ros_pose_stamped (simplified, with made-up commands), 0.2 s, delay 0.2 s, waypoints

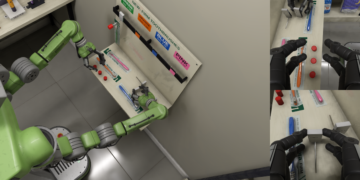R 653 -127 35, 15 77 -61, 98 -20 -1, 25, tips 18 -20 147, 18 21 147, -18 31 147, -18 -31 147. L 539 106 139, 13 -69 -72, -99 -7 -12, 36, tips 18 26 147, 18 -26 147, -18 -26 147, -18 26 147. Base. Camera 176 -468 1389, 32 24 -92, 76 -64 10
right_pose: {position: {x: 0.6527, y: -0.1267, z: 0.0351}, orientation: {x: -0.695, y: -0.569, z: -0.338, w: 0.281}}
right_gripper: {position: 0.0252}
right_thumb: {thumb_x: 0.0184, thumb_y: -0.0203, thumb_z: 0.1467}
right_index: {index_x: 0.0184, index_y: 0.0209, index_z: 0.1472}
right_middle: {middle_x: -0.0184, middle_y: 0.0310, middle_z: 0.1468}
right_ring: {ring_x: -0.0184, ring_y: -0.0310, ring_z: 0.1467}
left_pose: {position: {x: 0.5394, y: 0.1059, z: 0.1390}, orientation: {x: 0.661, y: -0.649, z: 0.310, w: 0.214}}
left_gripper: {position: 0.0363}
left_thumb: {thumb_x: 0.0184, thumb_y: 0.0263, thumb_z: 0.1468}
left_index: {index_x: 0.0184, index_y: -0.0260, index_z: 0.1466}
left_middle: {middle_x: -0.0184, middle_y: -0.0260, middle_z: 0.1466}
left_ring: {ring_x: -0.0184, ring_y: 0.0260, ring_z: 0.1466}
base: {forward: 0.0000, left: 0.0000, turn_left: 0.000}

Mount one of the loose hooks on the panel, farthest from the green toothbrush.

right_pose: {position: {x: 0.6530, y: -0.1263, z: 0.0545}, orientation: {x: -0.695, y: -0.569, z: -0.338, w: 0.281}}
right_gripper: {position: 0.0103}
right_thumb: {thumb_x: 0.0184, thumb_y: -0.0123, thumb_z: 0.1440}
right_index: {index_x: 0.0184, index_y: 0.0086, index_z: 0.1433}
right_middle: {middle_x: -0.0184, middle_y: 0.0311, middle_z: 0.1467}
right_ring: {ring_x: -0.0184, ring_y: -0.0311, ring_z: 0.1467}
left_pose: {position: {x: 0.5395, y: 0.1060, z: 0.1390}, orientation: {x: 0.661, y: -0.649, z: 0.311, w: 0.214}}
left_gripper: {position: 0.0367}
left_thumb: {thumb_x: 0.0184, thumb_y: 0.0257, thumb_z: 0.1470}
left_index: {index_x: 0.0184, index_y: -0.0263, index_z: 0.1467}
left_middle: {middle_x: -0.0184, middle_y: -0.0263, middle_z: 0.1467}
left_ring: {ring_x: -0.0184, ring_y: 0.0263, ring_z: 0.1467}
base: {forward: -0.0007, left: -0.0003, turn_left: 0.001}
